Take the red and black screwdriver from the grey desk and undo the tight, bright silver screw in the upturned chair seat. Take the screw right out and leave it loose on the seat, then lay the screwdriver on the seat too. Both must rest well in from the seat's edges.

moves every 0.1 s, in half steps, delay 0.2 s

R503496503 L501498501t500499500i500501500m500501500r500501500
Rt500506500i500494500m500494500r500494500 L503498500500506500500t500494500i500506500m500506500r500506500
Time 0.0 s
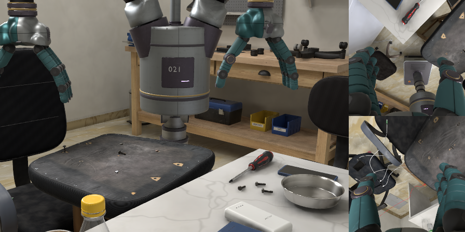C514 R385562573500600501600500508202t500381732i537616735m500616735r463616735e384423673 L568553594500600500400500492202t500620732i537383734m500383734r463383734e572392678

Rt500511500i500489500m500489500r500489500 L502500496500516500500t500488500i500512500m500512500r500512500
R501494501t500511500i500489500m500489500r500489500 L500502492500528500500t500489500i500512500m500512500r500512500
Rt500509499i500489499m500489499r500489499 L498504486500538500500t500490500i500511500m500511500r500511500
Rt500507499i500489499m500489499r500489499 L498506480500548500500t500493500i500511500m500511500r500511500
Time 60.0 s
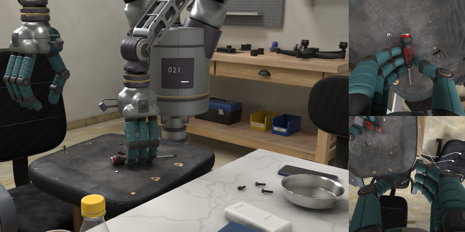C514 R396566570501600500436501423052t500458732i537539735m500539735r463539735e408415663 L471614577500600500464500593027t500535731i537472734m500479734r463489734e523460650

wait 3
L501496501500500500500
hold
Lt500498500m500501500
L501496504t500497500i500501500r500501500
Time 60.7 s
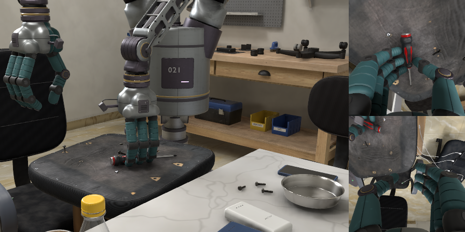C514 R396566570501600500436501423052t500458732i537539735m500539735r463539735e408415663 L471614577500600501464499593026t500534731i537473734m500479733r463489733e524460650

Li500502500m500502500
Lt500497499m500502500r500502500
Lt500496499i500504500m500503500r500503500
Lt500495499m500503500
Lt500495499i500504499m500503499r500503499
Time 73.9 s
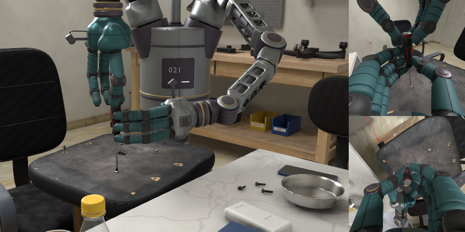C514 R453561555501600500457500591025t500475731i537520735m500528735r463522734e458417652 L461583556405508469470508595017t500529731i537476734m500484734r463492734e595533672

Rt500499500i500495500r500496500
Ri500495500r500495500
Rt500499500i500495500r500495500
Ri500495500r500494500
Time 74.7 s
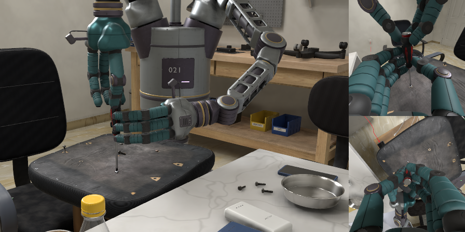C514 R453561555501600500457500590026t500474732i537509735m500528735r463515736e458417652 L461583556405508469470508595017t500529731i537476734m500484734r463492734e595533672

Rt500510496i500496498m500494498r500493497
Rt500513495i500495497m500493497r500491496
Rt500510496i500496498m500494498r500492496
Rt500511496m500494498
Rr500492497
hold
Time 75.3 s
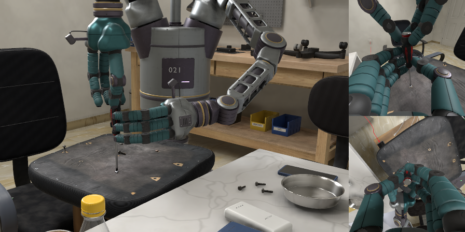C514 R453562555501600500457500590022t500477731i537504732m500527734r463516735e458417652 L460583556405508469470508595017t500529731i537476734m500484734r463492734e595533672

Rm500493498
hold
Lm500509497r500508497
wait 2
R500498503 Lt500493498i500504499m500504498r500504498
Lt500499500i500501500m500500499r500499500
R500500503 Lt500501500i500499500m500499500
Rt500506498i500502501m500495499r500493498 Lt500502500i500499500m500499500r500498500
Rt500507498i500501501 L497498503501498504500t500503500i500498500m500498500r500498500
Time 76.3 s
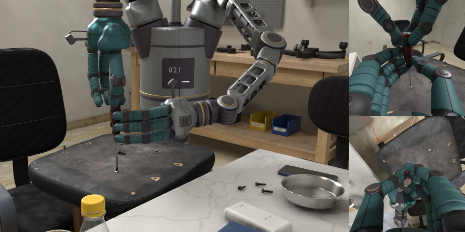C514 R452562555501600500457500591022t500477731i537504732m500527734r463515735e458417652 L461583556405508469470508595019t500530731i537474735m500482734r463491735e595533672

Rt500508497m500494498r500493497 L496500504503498506500t500503500i500497500m500497500r500497500
Rt500509497i500499500m500493498r500492497 L494502505504500510500t500508500i500494499m500488499r500489499
Rt500510496 L493504507505500512500t500506501i500496500m500487500r500486499e470518500
L494504508506500510500t500503500i500498499m500491500r500480499e476512497
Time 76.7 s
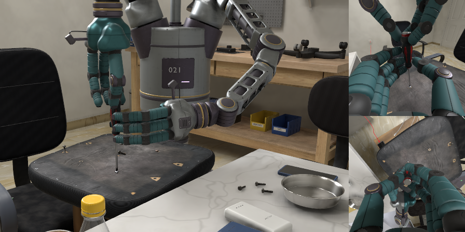C514 R452562555501600500458500591022t500477731i537505733m500527734r463515735e458417652 L460583556405504469469505595027t500533731i537471735m500478734r463487735e593536673

L497502505504498507500t500499501r500487501e482506498
R501500504 L498498504t500497500i500501500r500493501
Lt500496500
Lt500497500
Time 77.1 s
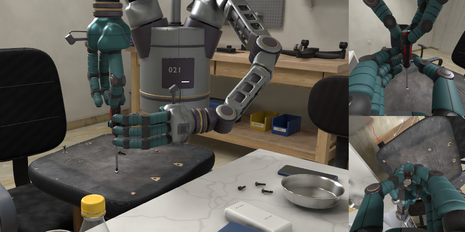C514 R453562555501600500458500591022t500477731i537504733m500527734r463515735e458417651 L459584557405500468468501595038t500536732i537469734m500469734r463469734e590537673

hold
Lt500498500i500503500m500502500r500503500
Lt500496500i500505500m500504500r500505500
Lt500496500i500505500m500504500r500505500
Lt500496500i500500499m500504500r500505500
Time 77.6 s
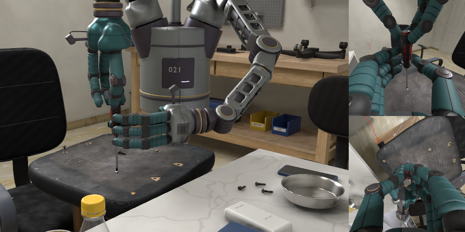C514 R453562555501600500458500591022t500477731i537504733m500527734r463515735e458417652 L459584557405500468468501595031t500531732i537472735m500472734r463472735e591537673

Lt500496500i500499499m500504500r500505500
Lt500496501m500504501r500505500
Lt500496500m500504500r500505500
Lt500496500m500505500r500505500
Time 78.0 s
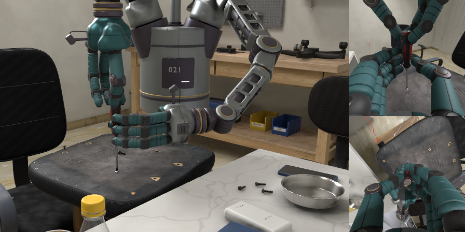C514 R453562555501600500458500591022t500477731i537504733m500527734r463515735e458417652 L459584557405500468468500595023t500527732i537471734m500476735r463477735e590537673

Lt500495500i500499500m500501500r500505500
Lt500499500r500505500
Lt500501500r500505500
Lt500498499m500502499r500501499
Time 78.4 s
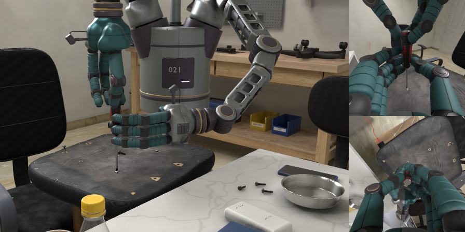C514 R453562555501600500458500591022t500477731i537504733m500527734r463515735e458417652 L459585557405500468468501595020t500525732i537470734m500477735r463483735e591537673

Lt500488496i500505499m500507498r500505498
Lt500478491i500510497m500512496r500509496
Lt500472487i500514495m500516494r500514494
Li500513496
Lt500474488r500514494
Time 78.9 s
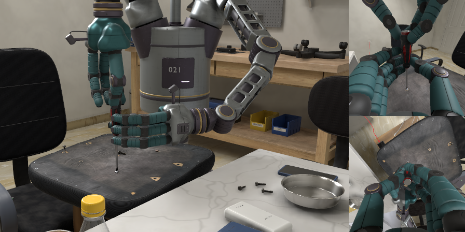C514 R453562555501600500458500591022t500477731i537504733m500527734r463515735e458417652 L459584557405500468468501595016t500522731i537472734m500478735r463484734e591537673

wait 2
R500502503t500516494i500496498m500489496r500488495
Rt500523490i500492496m500485495r500484494
R498504504t500524489r500484493
Rm500484495
R498502504t500523490
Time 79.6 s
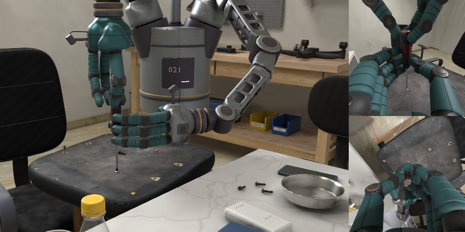C514 R453562555501600500458500591020t500478731i537498729m500527734r463515735e458417651 L459584557405500468468501595015t500522731i537472734m500478735r463484734e591537674

hold
R498504504499498501500 L501498501
R500512503499490501500 L500500503500496500500
R500520503500482500500 L501504504500490500500e510516515
R500522503500478500500 L500504506500486500500e514518519
